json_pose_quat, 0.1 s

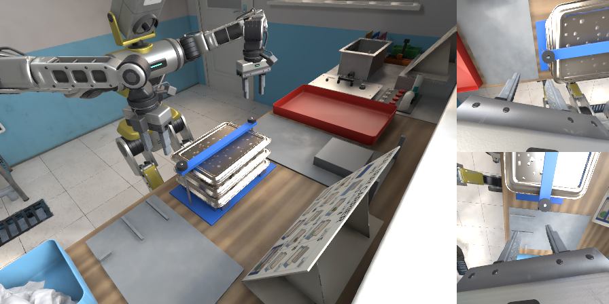R 434 -219 1064, 0 0 -100, 94 35 0, 52. L 423 202 1064, 0 0 -100, -35 -94 0, 52. Base. Camera 962 -453 1448, -58 54 -61, 72 69 -7
{"right": {"position": [0.434, -0.219, 1.064], "rotation": [0.001, -0.570, -0.822, 0.001], "gripper": 0.052}, "left": {"position": [0.423, 0.202, 1.064], "rotation": [0.001, -0.984, 0.178, -0.001], "gripper": 0.052}, "base": [0.000, 0.000, 0.000]}

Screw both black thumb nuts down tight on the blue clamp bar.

{"done": true}
